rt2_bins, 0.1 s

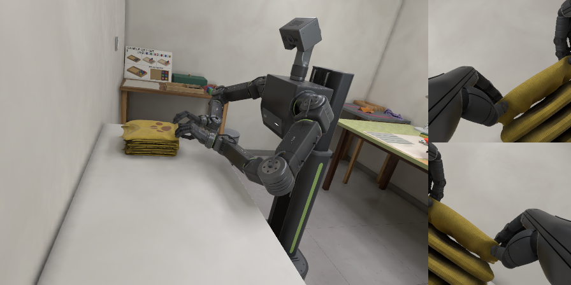R 521 -116 89, 85 26 -45, 45 8 89, 0, tips 14 38 102, 17 50 107, 3 48 105, -11 41 102, -23 42 92. L 525 14 89, 84 -31 -45, -44 11 -89, 0, tips 15 -40 101, 13 -52 106, 4 -49 105, -11 -45 102, -23 -46 92. Base. Camera 672 988 472, -27 -89 -37, -96 23 15

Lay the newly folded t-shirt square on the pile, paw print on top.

0 127 128 128 128 128 128 255 128 128 128 128 128 128 128 128 128 128 128 128 128 128 128 127 128 127 128 128 128 255 128 128 128 128 128 128 128 128 128 128 128 128 128 128 128 128 128 128
